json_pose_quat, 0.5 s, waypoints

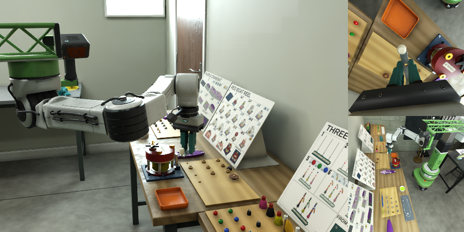R 793 -84 142, 0 0 -100, -65 76 0, 17. Base. Camera 372 -1070 564, 34 90 -27, 94 -35 -1
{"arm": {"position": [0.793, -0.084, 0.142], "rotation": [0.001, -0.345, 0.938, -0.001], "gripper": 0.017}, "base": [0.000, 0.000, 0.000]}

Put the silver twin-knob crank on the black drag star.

{"arm": {"position": [0.731, 0.029, 0.166], "rotation": [0.000, -0.592, 0.806, 0.002], "gripper": 0.000}}
